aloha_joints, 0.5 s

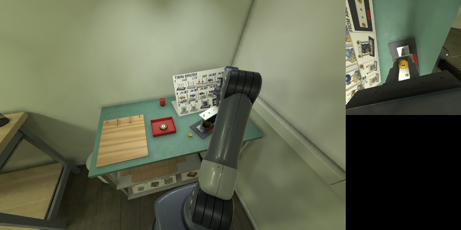R joints 35 52 53 0 76 32, 538 -332 981, -1 1 -100, -92 -40 1, 25. Torso joints 516. Base. Head -16 46. Camera 18 130 1543, 67 -19 -72, -28 -96 0
[0.606, 0.902, 0.931, -0.001, 1.318, 0.555, 0.23, 0.516, 0.000, 0.000, 0.000, -0.279, 0.802]

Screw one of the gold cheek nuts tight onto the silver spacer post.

[0.606, 0.903, 0.928, -0.003, 1.317, 1.419, 0.15, 0.516, 0.000, 0.000, 0.000, -0.282, 0.801]
